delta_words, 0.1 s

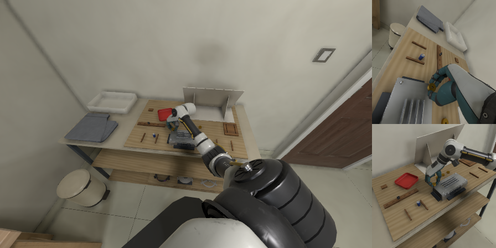R -87 639 575, 1 100 1, -90 1 44, 15, tips 15 32 124, 24 63 125, 6 62 124, -10 41 57, -22 41 51. Base. Head -39 45. Camera 719, 0 72 70, 100 0 0

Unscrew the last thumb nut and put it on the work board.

R left 1 up 1 ccw 24 tipleft 1 close 15t504530487i497483494m500488494r500502499l500501500
